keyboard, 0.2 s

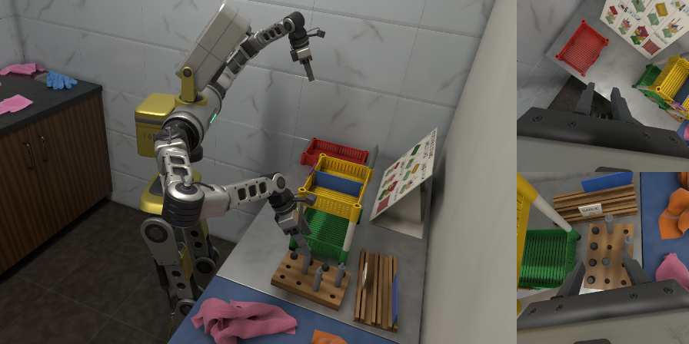R 208 782 925, 57 82 -9, -17 1 -99, 66. L 240 496 1535, 42 91 1, 3 0 -100, 30. Base. Camera 936, 4 52 85, 100 -9 0

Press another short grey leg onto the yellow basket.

R> a1 f11 s1
